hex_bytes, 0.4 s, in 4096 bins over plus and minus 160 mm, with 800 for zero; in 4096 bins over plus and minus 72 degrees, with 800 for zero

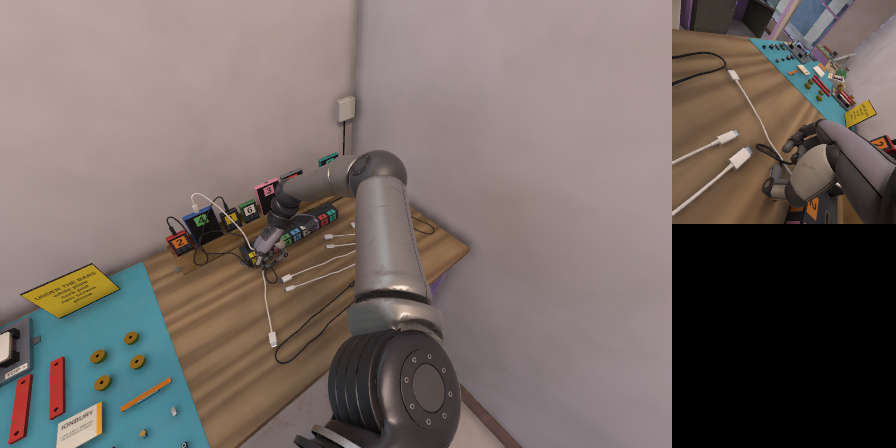R -165 602 424, 9 99 -11, -78 0 -63, 12, tips 15 22 90, 14 57 91, 5 37 62, -8 34 55. Base. Head -63 46. Camera 1493, 0 72 69, 100 0 0

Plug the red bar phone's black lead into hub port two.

8218588D88018027FCD9D800800800800800800800800800800800800800800800800800
